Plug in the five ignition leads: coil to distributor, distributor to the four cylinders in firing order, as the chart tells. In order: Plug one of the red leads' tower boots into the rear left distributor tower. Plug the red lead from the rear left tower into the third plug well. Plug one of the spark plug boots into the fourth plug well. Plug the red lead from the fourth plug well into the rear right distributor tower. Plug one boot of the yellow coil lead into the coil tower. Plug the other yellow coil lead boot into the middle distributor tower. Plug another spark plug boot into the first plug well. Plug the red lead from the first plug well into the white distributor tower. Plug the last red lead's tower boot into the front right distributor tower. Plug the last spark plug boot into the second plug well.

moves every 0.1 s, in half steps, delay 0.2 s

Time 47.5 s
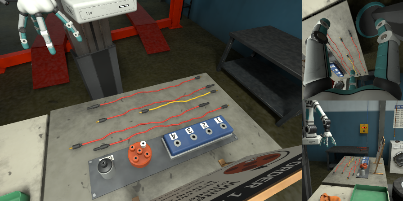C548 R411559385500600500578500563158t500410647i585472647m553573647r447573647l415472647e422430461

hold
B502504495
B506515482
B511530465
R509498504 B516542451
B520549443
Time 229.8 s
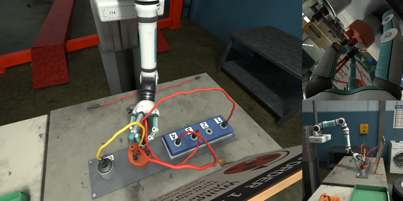C548 R495623318494544411600502494016t500482646i602467638m507513644r491513645l395466636e491495393

R498492508t500498501m502502501r498503501l493498494
R499490513r500501500l496499496
R499494510t500501500i501500499
Rr500499500
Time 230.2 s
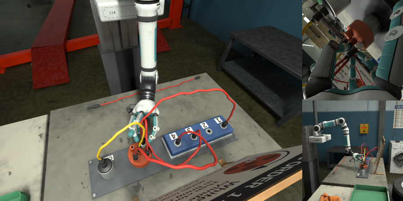C548 R495622319494545411600501494031t500476647i612463629m514519647r486519647l388464630e491494393

R497500502
hold
hold
hold
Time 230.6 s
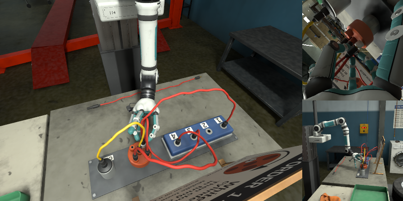C548 R495622320494544411600501494030t500477647i613463629m514519647r486518647l388463629e491494393

Rr501500500
hold
hold
hold
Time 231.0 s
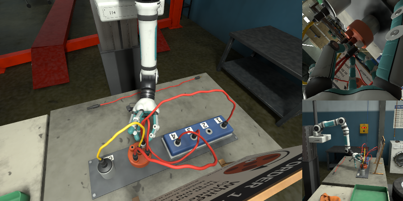C548 R495622320494544411600501494030t500477647i613463629m514519647r486518647l387463629e491494393

R498498501r501500500
hold
Rr499500500
Rr499500500
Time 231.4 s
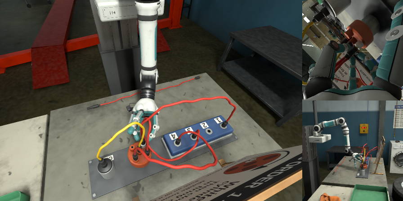C548 R495622320494544411600501494030t500477647i613463629m514519647r487518647l387463629e491494393

hold
hold
hold
hold
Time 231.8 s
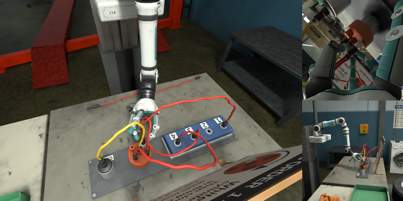C548 R495622320494544411600501494030t500477647i613463629m514519647r487518647l387463629e491494393

hold
hold
R497498499502500499500
R497498495512500497500
R496496490523500495500
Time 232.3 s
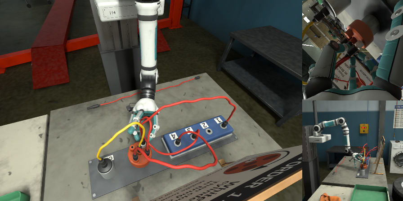C548 R495622319494545411600501494030t500477647i613463629m514519647r487518647l387463629e491494393

R497494488528498492500
R496494490528498492500
R496496493518500495500
R498498497
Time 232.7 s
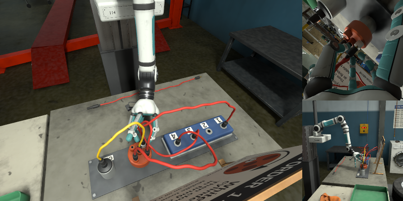C548 R495622318497559419600498494030t500477647i613463629m514519647r487519646l387463629e488488394

hold
Rl501500501
hold
hold
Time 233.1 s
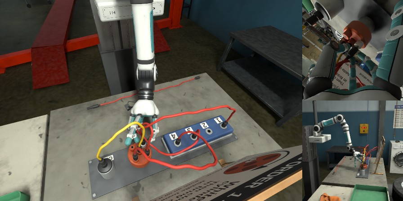C548 R495622317497563422600497494030t500477647i613463629m514519647r487519647l387463628e486485394

Rt500503500m498497500r502497500
Rt500505500m497496500r503496500
Rt500505500m497496500r503495500
Rt500505500m496495500r503495500
